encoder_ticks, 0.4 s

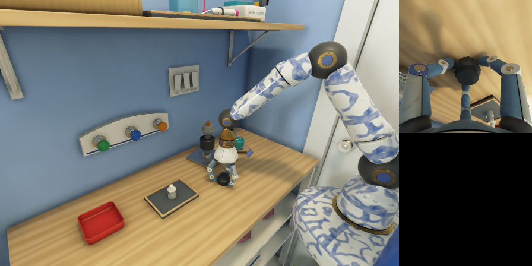R joints -22 32 13 106 -7 44 -82, 437 247 17, -3 2 -100, -51 86 4, 55, tips 0 -33 145, 32 18 146, -31 19 146. Torso joints 502. Camera -77 687 552, 76 -47 -45, -52 -85 2
1801,2413,2198,3250,1967,2547,1111,55,0,-33,145,32,18,146,-31,19,146,502

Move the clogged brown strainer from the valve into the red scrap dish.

1805,2391,2204,3243,1973,2575,1110,62,0,-39,146,35,20,146,-34,20,147,502
